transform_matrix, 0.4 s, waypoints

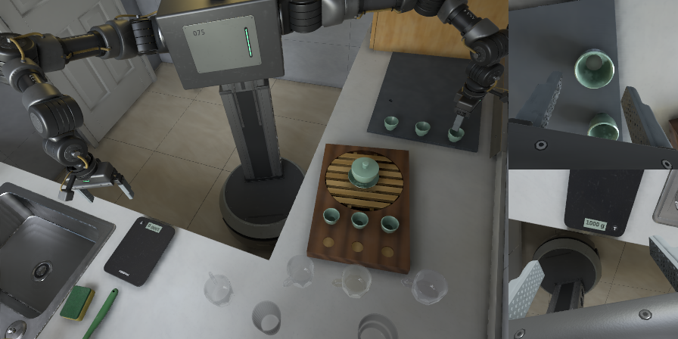R 549 -343 297, 0 0 -100, 0 -100 0, 110. L 242 760 101, 0 0 -100, 70 -71 0, 62. Base. Camera 1072 175 1010, -62 -12 -78, 1 99 -16
right matrix: 1.000 0.000 0.000 0.549 0.000 -1.000 0.000 -0.343 0.000 0.000 -1.000 0.297; gripper: 0.110
left matrix: 0.713 0.701 0.002 0.242 0.701 -0.713 -0.001 0.760 0.001 0.002 -1.000 0.101; gripper: 0.062
base: 0.000 0.000 0.000

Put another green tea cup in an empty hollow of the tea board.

right matrix: 1.000 0.000 0.000 0.550 0.000 -1.000 0.000 -0.343 0.000 0.000 -1.000 0.297
left matrix: 0.713 0.701 0.002 0.244 0.701 -0.713 0.000 0.759 0.001 0.001 -1.000 0.042
